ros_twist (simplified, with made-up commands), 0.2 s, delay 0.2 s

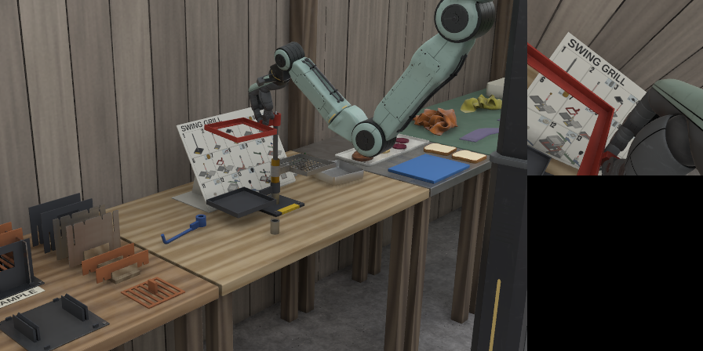R 726 -33 304, 4 -12 -99, 95 -29 8, 0, tips 17 45 147, 22 65 150, 8 54 75, -15 54 137. Base. Camera -634 1687 887, 58 -74 -33, -79 -62 0

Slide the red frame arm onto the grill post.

twist: {linear: {x: -0.037, y: -0.002, z: -0.045}, angular: {x: 0.00, y: 0.00, z: 0.67}}
gripper: {position: 0.000}
thumb: {thumb_x: 0.000, thumb_y: 0.000, thumb_z: 0.000}
index: {index_x: 0.000, index_y: 0.000, index_z: 0.000}
middle: {middle_x: 0.000, middle_y: 0.000, middle_z: 0.000}
ring: {ring_x: 0.000, ring_y: 0.000, ring_z: 0.000}
cmd_vel: {linear: {x: 0.000, y: 0.000}, angular: {z: 0.00}}
